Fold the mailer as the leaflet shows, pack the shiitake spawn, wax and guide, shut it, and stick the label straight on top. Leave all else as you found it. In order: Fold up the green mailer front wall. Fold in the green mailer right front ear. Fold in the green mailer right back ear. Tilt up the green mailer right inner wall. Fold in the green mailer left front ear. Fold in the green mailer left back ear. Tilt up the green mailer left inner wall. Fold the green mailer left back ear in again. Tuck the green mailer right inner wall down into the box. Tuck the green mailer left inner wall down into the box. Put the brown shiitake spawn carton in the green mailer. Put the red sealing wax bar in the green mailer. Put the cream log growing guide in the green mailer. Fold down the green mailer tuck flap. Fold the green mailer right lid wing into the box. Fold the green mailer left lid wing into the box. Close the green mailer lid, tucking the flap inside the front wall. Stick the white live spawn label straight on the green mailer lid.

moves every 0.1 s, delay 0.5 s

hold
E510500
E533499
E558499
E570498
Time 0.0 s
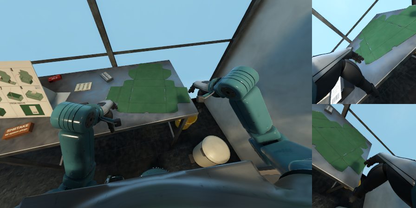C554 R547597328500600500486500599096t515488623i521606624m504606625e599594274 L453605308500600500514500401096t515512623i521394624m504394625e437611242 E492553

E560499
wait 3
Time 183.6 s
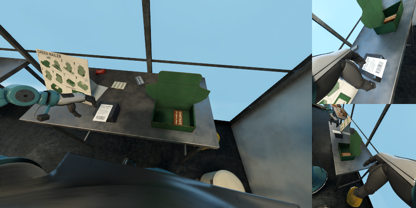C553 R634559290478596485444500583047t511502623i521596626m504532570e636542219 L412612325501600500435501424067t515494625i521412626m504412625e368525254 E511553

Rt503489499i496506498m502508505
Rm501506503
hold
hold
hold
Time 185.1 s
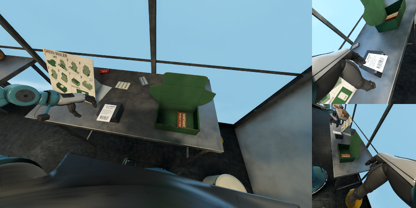C553 R634559290478596485444500583072t515487623i516605624m506543574e637542217 L412612325500600500435500424067t515494625i521412626m504412625e369525255 E511553

B531539568
B533542572
B534544575
B535545577
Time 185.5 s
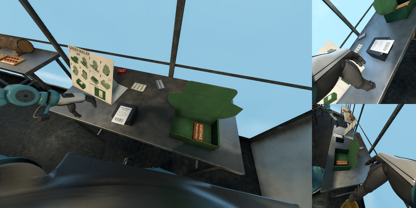C553 R634559290478596485444500583072t515487623i516605624m506543574e637542215 L412612325500600500435500424067t515494625i521412626m504412625e370525255 E511553

B535546579
B535546579
B535546578
B535544577
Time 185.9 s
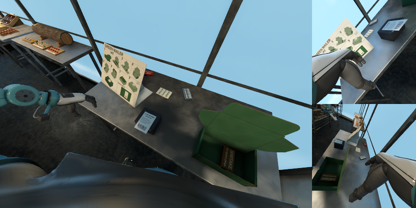C553 R634559290478596485444500583072t515487623i516605624m506543574e638542213 L412612325500600500435500424067t515494625i521412626m504412625e371525255 E511553

B533543574
B531541570
B530538565
B528534560
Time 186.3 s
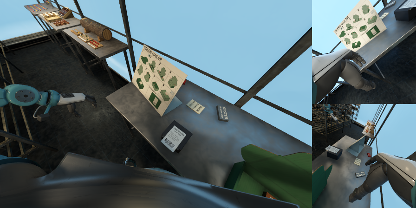C553 R634559290478596485444500583072t515487623i516605624m506543574e638542213 L412612324500600500435500424067t515494625i521412626m504412625e371525255 E511553

B525531554
B522527548
B519522541
B515518532
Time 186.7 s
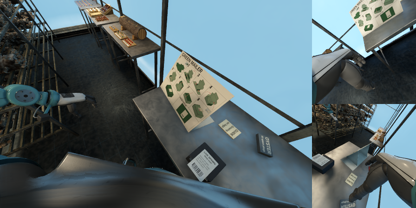C553 R634559290478596485444500583072t515488623i516605624m506543574e638542214 L412612324500600500435500424067t515494625i521412626m504412625e371525255 E511553

B511514524
B507509515
B503503507
hold
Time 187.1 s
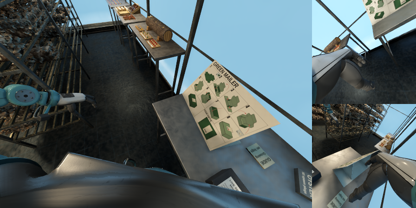C553 R634559289478596485444500583072t515488623i516605624m506543574e637542216 L412612324501600500435500424067t515494625i521412626m504412625e370525254 E511553

hold
hold
hold
hold
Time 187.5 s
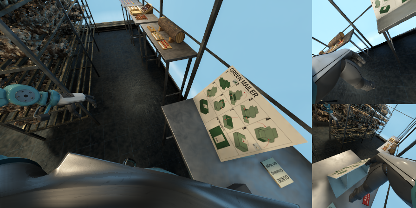C553 R634559290478596485444500583072t515488623i516605624m506543574e637542219 L412612324501600500435500424067t515494625i521412626m504412625e369525254 E511553

hold
hold
hold
hold
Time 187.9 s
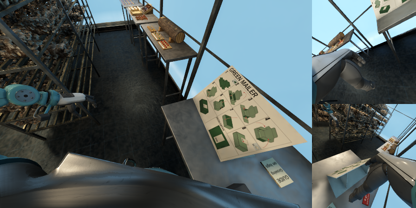C553 R634559290478596485444500583072t515488623i516605624m506543574e636542219 L412612325500600500435500424067t515494625i521412626m504412625e368525254 E511553

hold
hold
hold
hold
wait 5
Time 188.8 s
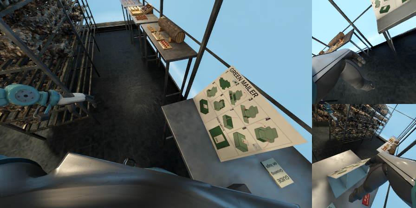C553 R634559290478596485444500583072t515488623i516605624m506543574e636542219 L412612325500600500435500424067t515494625i521412626m504412625e368525254 E511553

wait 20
R509522511500513503500t500505501i499496501e500481484
R519545523501526505500t500512502i499488502e499470478
R524554526501532506500t500516501i500483501
R525554527501533506500t500511501i500489501
R525554527501533506500t501511501i501490501m500500499
R523555527501533506500t500501500i500498500m500501500
R523555526501533505500t500506500i500495500
R522555526502532505500t501519498i501482498m500500498
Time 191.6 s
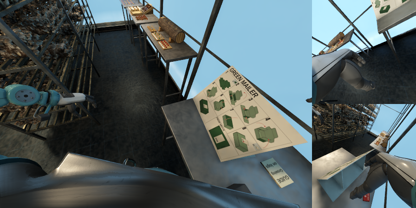C553 R639571296471595492465498594059t515496624i515597625m506543574e636536215 L412612325500600500435500424067t515494625i521412626m504412625e368525254 E511553

R522555526502532505500t500498500i500501500m501500500
R522555527501533506500t500494500i500507500m500500501
R521554527501533506500
R519550526501531505500
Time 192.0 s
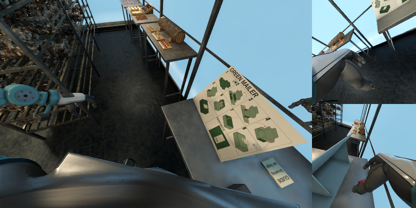C553 R648594308461592509513496599044t515506625i515586626m506544574e636540215 L412612325500600500435500424067t515494625i521412626m504412625e368525254 E511553

R511531517501519502500
R504511507501507500500
hold
hold
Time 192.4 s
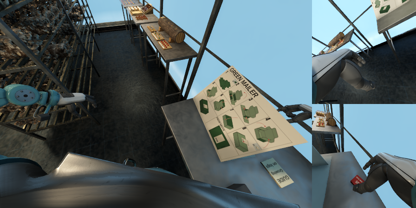C553 R658617320462588528557499582041t515508625i515585626m506544574e634556221 L412612325500600500435500424067t515494625i521412626m504412625e368525254 E511553

hold
hold
R500500499
hold
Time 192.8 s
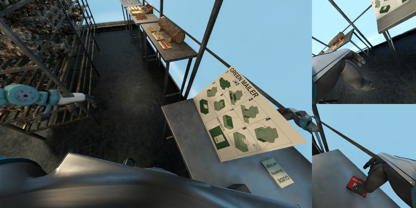C553 R662628325466586537574500567044t515506625i515587626m506544575e631565229 L412612325500600500435500424067t515494625i521412626m504412625e368525254 E511553

R501500499
hold
R500500500
hold
R499508500500501500500
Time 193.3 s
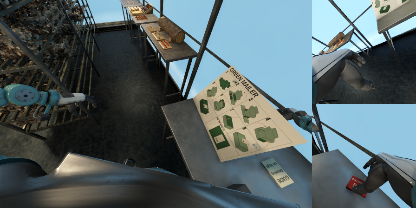C553 R662628325467587537574500567044t515506625i515587626m506544575e631565229 L412612325500600500435500424067t515494625i521412626m504412625e368525254 E511553

R499523501500502500500
R498532501500502500500
R498530501500502500500
R500525500
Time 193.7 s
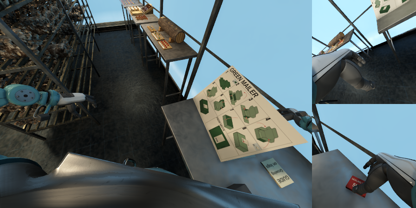C553 R662628325466587537574500567044t515506625i515587626m506544575e631565229 L412612325500600500435500424067t515494625i521412626m504412625e368525254 E511553

R500521500
R500515500
R500507500
hold
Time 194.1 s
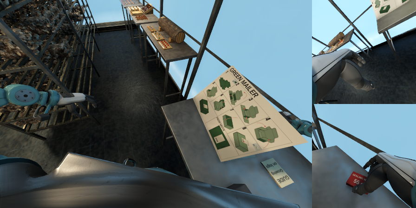C553 R662638325467586538576500565044t515506625i515587626m506544575e629570231 L412612325500600500435500424067t515494625i521412626m504412625e368525254 E511553

hold
Rt500503500i500497500
hold
Ri500496500
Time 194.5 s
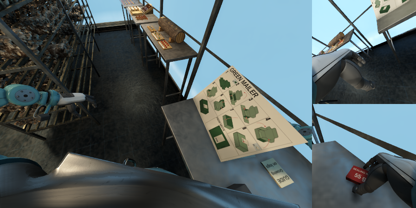C553 R661646326467586538576500565044t515506625i515587626m506544575e625576234 L412612325500600500435500424067t515494625i521412626m504412625e368525254 E511553

Rt499502500i499496500
Rt499502500i499496500
Rt499502500i500496500
Rt499502500i500495500
Rt500502500i501495500
Rt500503500i500495500
Ri500494500
Rt500503500i500494500
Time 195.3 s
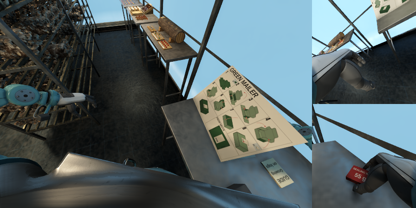C553 R662646326468587538576500565039t516509625i515582626m506544575e625576235 L412612325500600500435500424067t515494625i521412626m504412625e368525254 E511553

Rt500504500i500497500
Rt500503499i500496499m500500499
Rt500508499i501491498m500500497
Rt500513499i501486497
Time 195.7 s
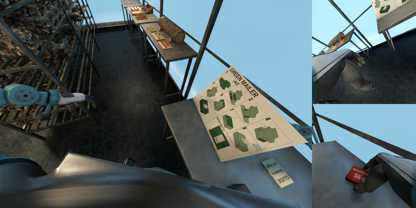C553 R662646326468587538576500565034t515510625i515576626m506544575e625576235 L412612325500600500435500424067t515494625i521412626m504412625e368525254 E511553

Rm500500497
R500496500t500515498i501486497m500500497
R500489500m500500497
R500480500t501515498m500500497
R500471500
R500464500m500500497
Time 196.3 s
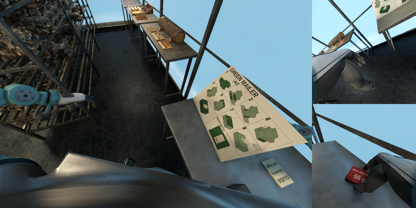C553 R662646326468587538576500565031t515512624i515572625m506544572e625576235 L412612325500600500435500424067t515494625i521412626m504412625e368525254 E511553

R500461500
R500470500m500500497
R500485500
Rm500501498
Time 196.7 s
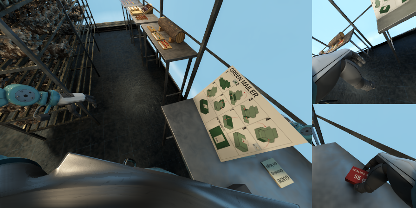C553 R662641326468587538576500564030t515512624i515572625m506544568e627573232 L412612325500600500435500424067t515494625i521412626m504412625e368525254 E511553

hold
hold
R496476493500492500500
R492453486500483500500
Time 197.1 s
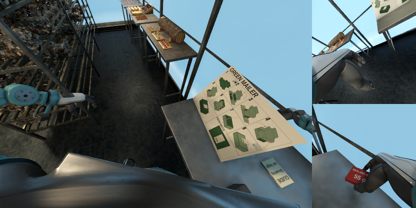C553 R662627326468587538577500564030t515512624i515572625m506544565e631564228 L412612325500600500435500424067t515494625i521412626m504412625e368525254 E511553

R491442483500479500500
R490442484500479500500
R489442485500479501500
R487444484500479501500
